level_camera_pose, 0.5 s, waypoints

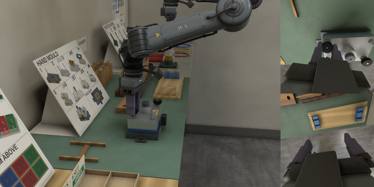R 139 253 1669, 0 100 0, 14 0 99, 94. L -21 438 1159, 0 100 0, 39 0 92, 29. Base. Camera 536, 0 31 95, 100 -1 0
R535563667500600500514500599094 L495610540500600500539500592029 B500500500

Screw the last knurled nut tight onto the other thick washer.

L494610540500600501600500499001
